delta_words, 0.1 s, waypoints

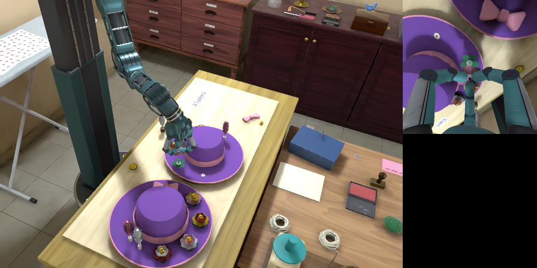R -37 894 876, 0 100 0, -96 0 29, 12, tips 0 -14 136, 13 7 137, -12 7 137. Base. Camera 1001, 4 68 74, 100 -5 0

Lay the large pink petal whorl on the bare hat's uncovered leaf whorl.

R down 11 tipaway 0 close 12t500505497i493496495m507496495 B500500499
